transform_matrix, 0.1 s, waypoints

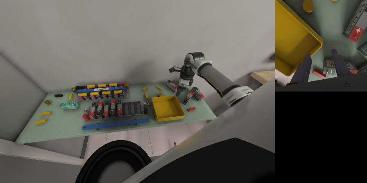R 467 -458 95, -1 1 -100, 60 -80 -2, 44. Base. Head -28 48. Camera 239 -37 544, 59 -31 -75, -47 -88 0
matrix: 0.796 0.605 -0.013 0.467 0.605 -0.796 0.011 -0.458 -0.004 -0.017 -1.000 0.095; gripper: 0.044
base: 0.000 0.000 0.000
head: -0.486 0.845

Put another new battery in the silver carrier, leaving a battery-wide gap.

matrix: 0.996 0.092 -0.014 0.440 0.092 -0.996 0.005 -0.556 -0.014 -0.006 -1.000 0.093
